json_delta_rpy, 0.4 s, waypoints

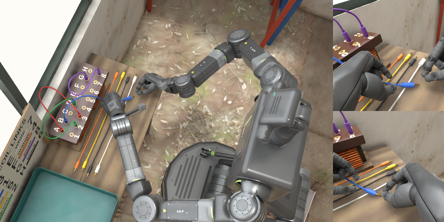R 500 -160 36, 46 48 -74, 72 -69 0, 0, tips 14 41 124, 18 52 126, 6 44 69, -10 41 61, -21 40 56. L 560 -93 48, -5 -45 -89, -82 53 -21, 6, tips 15 -32 125, 15 -61 125, 6 -44 75, -10 -40 66, -21 -39 60. Base. Camera 341 439 1509, 1 -35 -94, -94 -32 10

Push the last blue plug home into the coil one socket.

{"right": {"position": {"x": 10.5, "y": 12.0, "z": -8.5}, "rotation": {"roll": -0.1, "pitch": 0.2, "yaw": -2.0}, "thumb": {"thumb_x": 0.6, "thumb_y": 3.7, "thumb_z": -1.3}, "index": {"index_x": 0.3, "index_y": -3.7, "index_z": -1.2}, "middle": {"middle_x": 0.0, "middle_y": 0.0, "middle_z": -0.5}, "ring": {"ring_x": -0.1, "ring_y": 0.3, "ring_z": -0.4}, "little": {"little_x": 0.0, "little_y": -0.1, "little_z": -0.6}}, "left": {"position": {"x": -0.1, "y": -0.4, "z": 0.1}, "thumb": {"thumb_x": 0.1, "thumb_y": 0.0, "thumb_z": 0.0}, "index": {"index_x": -0.1, "index_y": 0.0, "index_z": 0.0}, "middle": {"middle_x": -0.1, "middle_y": -0.4, "middle_z": -0.2}, "ring": {"ring_x": 0.0, "ring_y": -0.1, "ring_z": -0.2}, "little": {"little_x": 0.3, "little_y": 0.1, "little_z": 0.1}}, "base": {"forward": 0.1, "left": 0.0, "turn_left": 0.0}}
